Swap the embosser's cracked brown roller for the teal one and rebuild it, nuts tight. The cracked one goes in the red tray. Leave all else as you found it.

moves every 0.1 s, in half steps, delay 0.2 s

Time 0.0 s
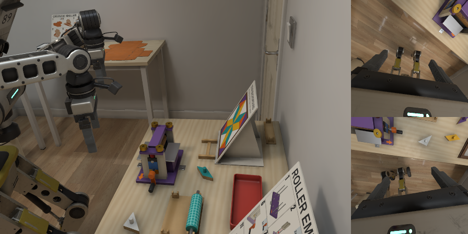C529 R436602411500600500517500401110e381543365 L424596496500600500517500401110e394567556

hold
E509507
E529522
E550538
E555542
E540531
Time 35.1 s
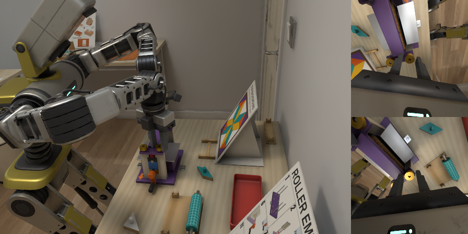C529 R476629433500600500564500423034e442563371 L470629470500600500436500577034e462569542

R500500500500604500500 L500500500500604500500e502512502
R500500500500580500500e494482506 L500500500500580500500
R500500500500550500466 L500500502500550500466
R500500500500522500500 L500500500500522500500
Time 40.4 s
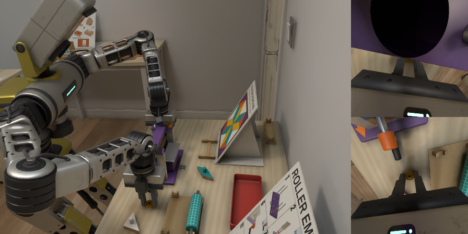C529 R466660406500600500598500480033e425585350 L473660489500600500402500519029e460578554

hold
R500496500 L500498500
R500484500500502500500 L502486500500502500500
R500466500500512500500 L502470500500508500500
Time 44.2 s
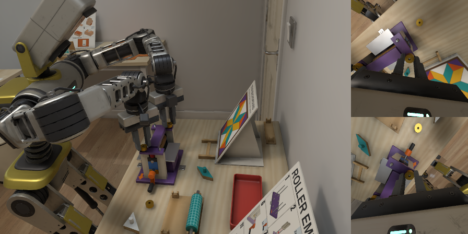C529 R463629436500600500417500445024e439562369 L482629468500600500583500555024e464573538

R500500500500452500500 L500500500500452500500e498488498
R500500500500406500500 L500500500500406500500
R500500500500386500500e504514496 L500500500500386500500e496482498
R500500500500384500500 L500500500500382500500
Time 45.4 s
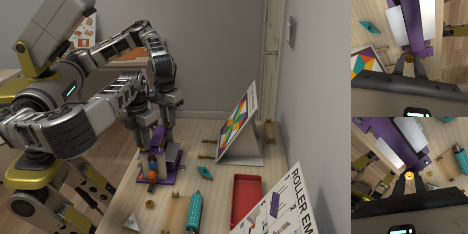C529 R463629436500600500585500448024e442570367 L482629468500600500415500552024e461564536

R500500500500382500500 L500500500500384500500e492478492
R500500500500382500500 L500500500500384500500
R500500500500384500500e502510500 L500500500500382500500e489474491
R500502500500384500500 L500500500500382500500
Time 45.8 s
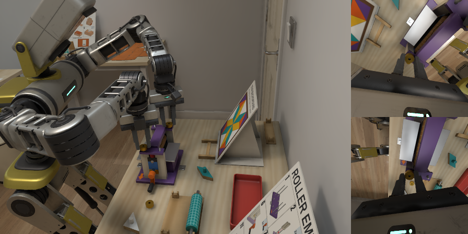C529 R463629436500600500594500533024e442573367 L482629468500600500405500467024e460559535

R500502500500382500500 L500500500500382500500e487472487
R500502500500390500500 L500500500500390500500
R500502500500432500500 L500500500500432500500
R500502500500480500514 L500500500500480500515
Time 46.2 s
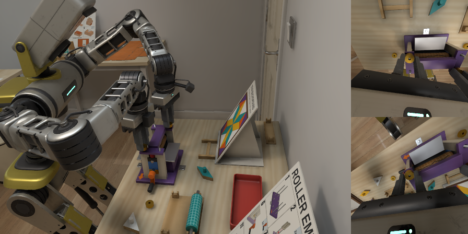C529 R463629436500600500535500594024e443576366 L482629468500600500465500406024e457554532

R500502500500520500510e498492500 L500500500500520500510
R500500500500550500500 L500500500500552500500e504508506
R500498500500582500500 L500500500500582500500
R500500500500606500500 L500500500500604500500e511524511
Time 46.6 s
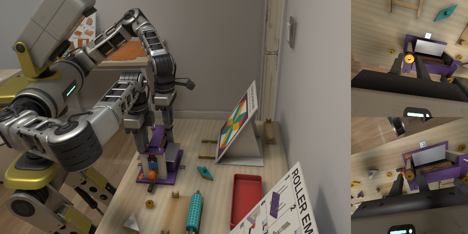C529 R463629436500600500534500594034e443576366 L482629468500600500466500406034e457553532

R500500500500614500500 L502500500500614500500
R500500500500616500500e496484502 L500500500500618500500e511524509
R500500500500618500500 L500500500500618500500
R500500500500618500500 L500500500500618500500e508522508
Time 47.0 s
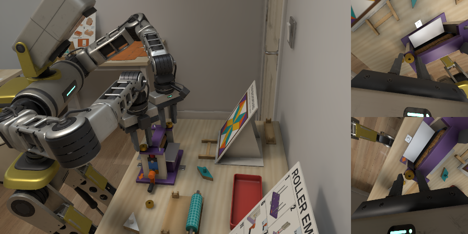C529 R463629436500600500592500539034e442573367 L482629468500600500408500461034e459559535

R500500500500616500500 L500502500500618500500
R500500500500616500500e496482504 L500500500500616500500e506518506
R500500502500618500500 L500500500500616500500
R500500500500618500500 L500500500500618500500e506518504
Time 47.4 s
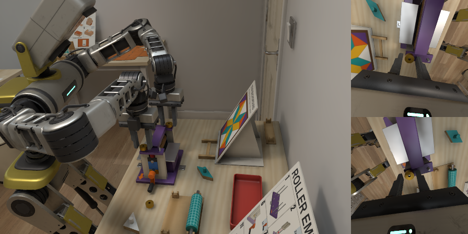C529 R463629436501600500589499454034e442570367 L482629468500600500412500547034e461564536

R500500500500618500500 L500502500500618500500
R500500500500618500500e494482502 L500500500500616500500e504516504
R500500500502618500500 L500500500500616500500
R500500500502616500500 L500500500500618500500e504516504
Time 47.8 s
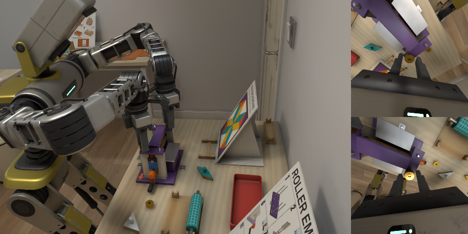C529 R463629436500600499531499405034e441568368 L482629468500600500469500595034e462567537

R500500500500616500500 L500500500498618500500
R500500500500614500500e494478506 L500500500500614500500e502512504
R500500500500594500500 L500500500500592500500
R500498498500566500466 L500500498500566500466
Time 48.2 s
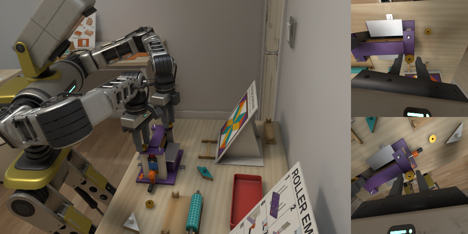C529 R463629436500600500446500416034e440564368 L482629468500600500554500584034e463571537

R500500500500536500500 L500500500500536500500
hold
hold
R500500500500490500500 L500500500500492500500
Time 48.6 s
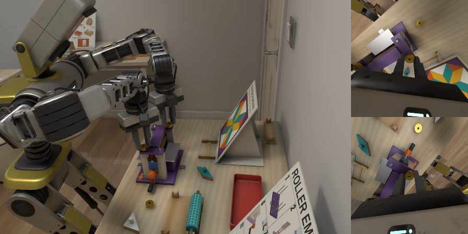C529 R463629436500600500416500445024e439561369 L482629468500600500583500555024e464573537

R500500500500450500500 L500500500500452500500e498490500
R500500500500408500500 L500500500500406500500
R500500500500388500500 L500500500500386500500e496484500
R500500500500382500500 L500500500500384500500
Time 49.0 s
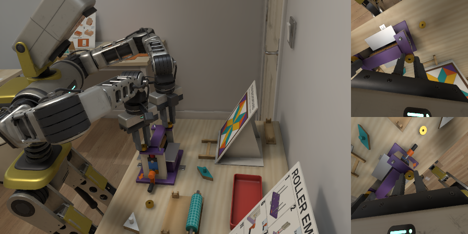C529 R463629436500600500441500419024e440563368 L482629468500600500559500581024e463571537

R500500500500382500500e504514498 L500502500500382500500e494482498
R500500500500382500500 L500502500500382500500
R500500500500382500500 L500502500500382500500e494480496
R500500500500384500500 L500502500500384500500
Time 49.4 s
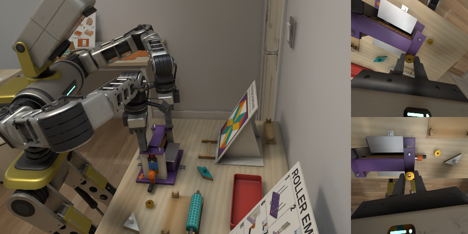C529 R463629436500600500525500403024e441567368 L482629468500600500475500597024e462568537

R500500500500384500500e504514500 L500502500500384500500
R500500500500382500500 L500502500500382500500
R500500500500382500500e504512500 L500502500500382500500e492478492
R500502500500382500500 L500502500500382500500
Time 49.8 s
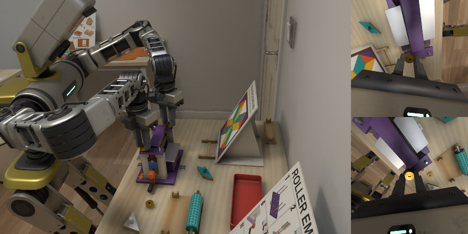C529 R463629436500600500585500448024e442570367 L482629468500600500415500552024e461564536

R500502500500382500500 L500502500500382500500e492476492
R500502500500382500500 L500502500500384500500
R500502500500384500500e504510500 L500502500500384500500e489474489
R500502500500384500500 L500502500500382500500
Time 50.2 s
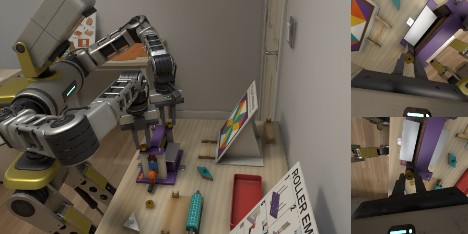C529 R463629436500600500590500543024e443574367 L482629468500600500410500457024e459559535

R500502500500382500500 L500502500500382500500e489474487
R500502500500390500500 L500502500500390502500
R500502500500432500500 L500502500500432502500
R500502500500474500500 L500502500500476500500
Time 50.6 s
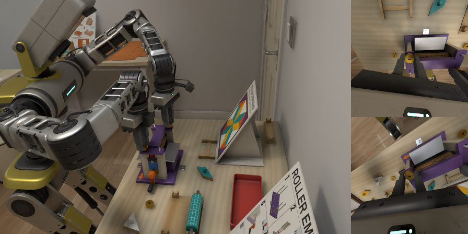C529 R463629436500600500535500593024e443576366 L482629468500600500465500406024e457554533

hold
hold
R500502500500526500514 L500502500500526500514
R500502500500554500510e498490500 L500502500500554500510e504510504
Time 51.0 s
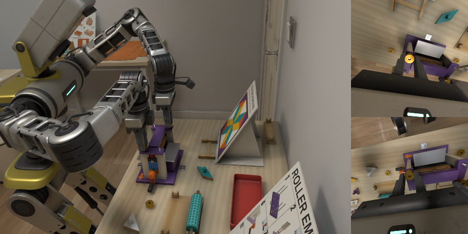C529 R463628436500600500515500599024e443577366 L482629468500600500485500401024e457552532

R500502500500584500500 L500500500500584500500
R500498500500606500500 L500498500500606500500e511522509
R500500500500616500500 L500500500500614500500
R502500500500618500500e496482502 L502500500500616500500e511524509
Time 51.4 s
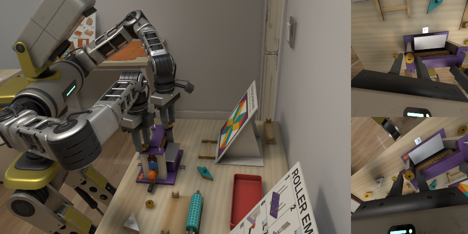C529 R463629436500600500559500581034e443576366 L482629468500600500441500419034e458555533

R500500500500618500500 L500500500500618500500
R500500500500618500500 L500500500500618500500e508522508
R500500500500616500500 L500502500500618500500
R500500500500616500500e496484504 L500500500500616500500e506520506
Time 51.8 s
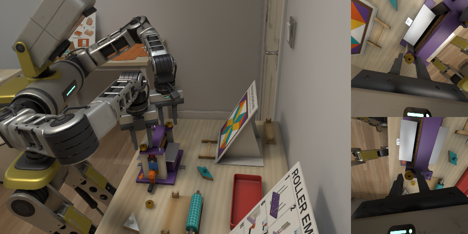C529 R463629436500600500600500506034e442572367 L482629468500600500400500494034e460560535

R500500500500618500500 L500500500500616500500
R500500500500618500500 L500500500500618498500e504516504
R500500500500618500500 L500500500500618500500
R500500500500616500500e496480504 L500500500500618500500e504516504
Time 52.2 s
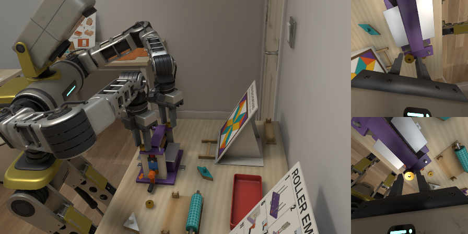C529 R463629436501600500560499420034e441569367 L482629468500600500440500580034e462566537

R500500500500616500500 L502500500500616500500
R500500500500618500500 L500500500500616500500e504516504
R500500500502618500500 L500500500500618500500
R500498500502614500500e494480504 L500500500500614500500e502514502
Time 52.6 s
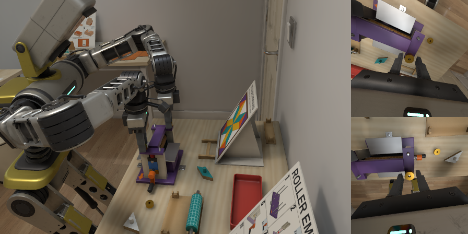C529 R463629436500600499487499401034e441566368 L482629468500600500513500599034e463569537

R500500500500592500500 L500500500500592500500
R500500500500566500466 L500500500500566500466
R500500500500536500500 L500502500500536500500
R500500500
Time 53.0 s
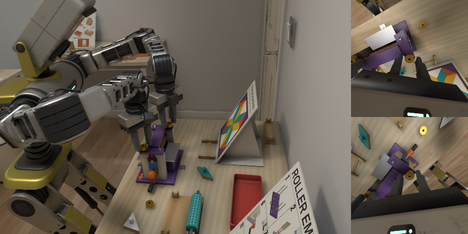C529 R463629436500600500423500437031e440562369 L482629468500600500577500564034e464572537

hold
R500500500500492500500 L500500500500492500500
R500500500500452500500 L500500500500452500500e498492500
R500500500500406500500 L500500500500406500500
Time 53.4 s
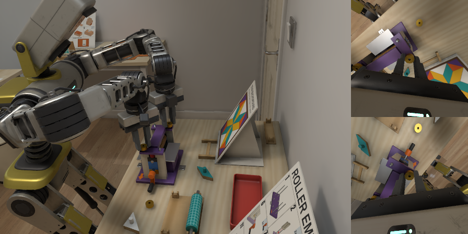C529 R463629436500600500417500444024e440562369 L482629468500600500583500556024e464573538

R500500500500386500500e504516496 L500500500500386500500e496482498
R500500500500384500500 L500500500500384500500
R500500500500382500500 L500500500500384500500e496482496
R500500500500382500500 L500500500500382500500
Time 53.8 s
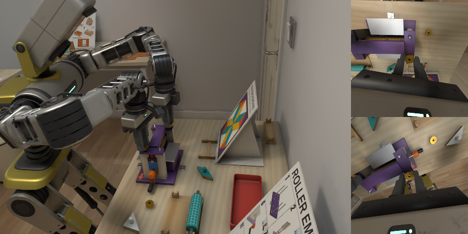C529 R463629436500600500470500404024e440564368 L482629468500600500529500596024e463571537

R500500500500384500500e504512498 L500500500500382500500e494480496
R500500500500384500500 L500500500500382500500
R500500500500382500500 L500500500500382500500e494480496
R500500500500382500500 L500500500500384500500
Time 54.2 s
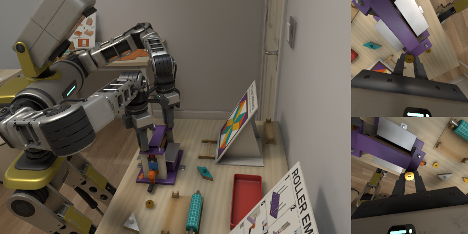C529 R463629436501600500555500416024e441568367 L482629468500600500445500584024e462567537

R500500500500382500500e504512500 L500502500500384500500e492478494
R500500500500382500500 L500502500500382500500
R500500500500382500500 L500502500500382500500e492478492
R500500500500382500500 L500502500500382500500
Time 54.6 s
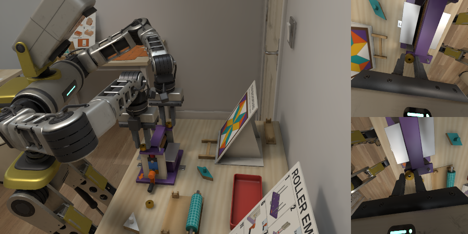C529 R463629436500600500599500489024e442571367 L482629468500600500401500511024e461562536

R500500500500384500500e504510500 L500502500500382500500e489476491
R500500500500384500500 L500502500500384500500
R500500500500382500500 L500502500500384500500e489474487
R500500500500390500500 L500502500500390500500
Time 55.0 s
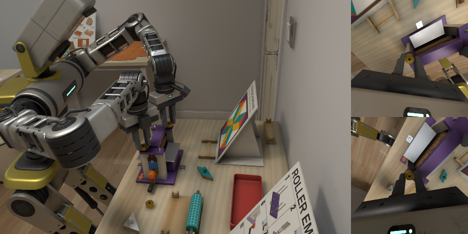C529 R463629436500600500564500577024e443575366 L482629468500600500437500423024e458556534

R500502500500432500500 L500502500500432500500
R500502500500480500515 L500502500500480500515
R500502500500520500510 L500502500500520500510
R500500500500550500500e498488500 L500502500500550500500e504510504
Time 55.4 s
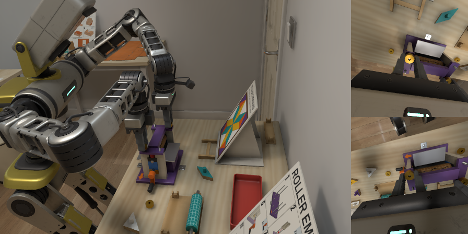C529 R463629436500600500517500599039e443577366 L482629468500600500483500401029e457553532

R500498500500582500500 L500500500500582500500
R500500500500606500500 L500498500500606500500e511522509
R500500500500614500500 L500500500500616500500
R500500500500616500500e498484502 L500500500500618500500e508522508
